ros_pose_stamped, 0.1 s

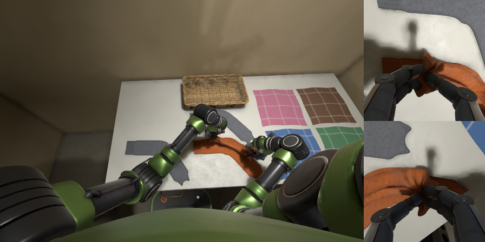R 312 -372 875, 0 0 -100, -66 -75 0, 1, tips 0 -10 144, 12 8 145, -12 8 145. L 423 -187 876, 0 0 -100, 3 -100 0, 0, tips 0 8 143, 12 -8 145, -12 -8 145. Base. Head -3 62. Camera 97 -5 1663, 47 -2 -88, -5 -100 0
right_pose: {position: {x: 0.3117, y: -0.3724, z: 0.8755}, orientation: {x: -0.935, y: 0.354, z: 0.001, w: 0.000}}
right_gripper: {position: 0.0009}
right_thumb: {thumb_x: 0.0000, thumb_y: -0.0100, thumb_z: 0.1435}
right_index: {index_x: 0.0115, index_y: 0.0081, index_z: 0.1451}
right_middle: {middle_x: -0.0115, middle_y: 0.0080, middle_z: 0.1448}
left_pose: {position: {x: 0.4234, y: -0.1874, z: 0.8757}, orientation: {x: -1.000, y: -0.016, z: 0.001, w: 0.000}}
left_gripper: {position: 0.0000}
left_thumb: {thumb_x: 0.0000, thumb_y: 0.0084, thumb_z: 0.1429}
left_index: {index_x: 0.0115, index_y: -0.0079, index_z: 0.1451}
left_middle: {middle_x: -0.0115, middle_y: -0.0076, middle_z: 0.1447}
base: {forward: 0.0000, left: 0.0000, turn_left: 0.000}
head: {pan: -0.052, tilt: 1.082}

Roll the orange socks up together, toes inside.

right_pose: {position: {x: 0.3023, y: -0.3673, z: 0.8625}, orientation: {x: -0.935, y: 0.354, z: 0.001, w: 0.000}}
right_gripper: {position: 0.0000}
right_thumb: {thumb_x: 0.0000, thumb_y: 0.0016, thumb_z: 0.1383}
right_index: {index_x: 0.0115, index_y: -0.0001, index_z: 0.1418}
right_middle: {middle_x: -0.0115, middle_y: 0.0001, middle_z: 0.1415}
left_pose: {position: {x: 0.4137, y: -0.1818, z: 0.8622}, orientation: {x: -1.000, y: -0.016, z: 0.001, w: 0.000}}
left_thumb: {thumb_x: 0.0000, thumb_y: -0.0004, thumb_z: 0.1385}
left_index: {index_x: 0.0115, index_y: -0.0005, index_z: 0.1423}
left_middle: {middle_x: -0.0115, middle_y: -0.0004, middle_z: 0.1413}
